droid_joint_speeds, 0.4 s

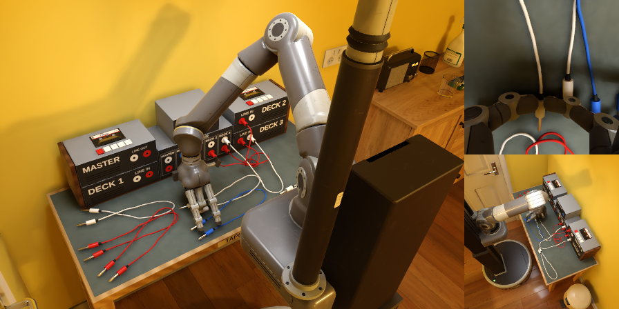R joints 25 57 45 117 -72 48 -125, 473 112 6, -12 1 -99, -99 12 12, 6, tips 0 -17 157, 30 118 162, 0 13 159, -30 118 163. Torso joints 803. Camera -363 570 996, 63 -45 -63, -55 -83 4

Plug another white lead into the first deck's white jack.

[0.03, -0.06, 0.05, 0.02, 0.05, 0.04, -0.05, 1.00, 0.000, 0.007, -0.002, 0.000, -0.024, 0.016, 0.000, -0.010, -0.005, 0.000, -0.020, 0.013, 0.000]
